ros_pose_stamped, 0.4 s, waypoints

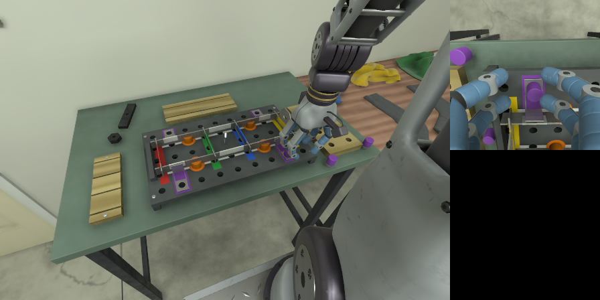R 590 -153 60, 0 0 -100, 1 100 0, 36, tips 18 -26 147, 18 26 147, -18 26 146, -18 -26 146. Camera 300 163 461, 64 -23 -73, -34 -94 0
pose: {position: {x: 0.5896, y: -0.1531, z: 0.0604}, orientation: {x: 0.004, y: 1.000, z: -0.001, w: 0.002}}
gripper: {position: 0.0362}
thumb: {thumb_x: 0.0183, thumb_y: -0.0263, thumb_z: 0.1466}
index: {index_x: 0.0184, index_y: 0.0259, index_z: 0.1466}
middle: {middle_x: -0.0184, middle_y: 0.0259, middle_z: 0.1464}
ring: {ring_x: -0.0184, ring_y: -0.0258, ring_z: 0.1462}

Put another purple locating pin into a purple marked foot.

pose: {position: {x: 0.5444, y: -0.2389, z: 0.0630}, orientation: {x: 0.004, y: 1.000, z: 0.000, w: 0.001}}
gripper: {position: 0.0366}
thumb: {thumb_x: 0.0183, thumb_y: -0.0265, thumb_z: 0.1465}
index: {index_x: 0.0184, index_y: 0.0261, index_z: 0.1465}
middle: {middle_x: -0.0184, middle_y: 0.0261, middle_z: 0.1464}
ring: {ring_x: -0.0184, ring_y: -0.0259, ring_z: 0.1462}
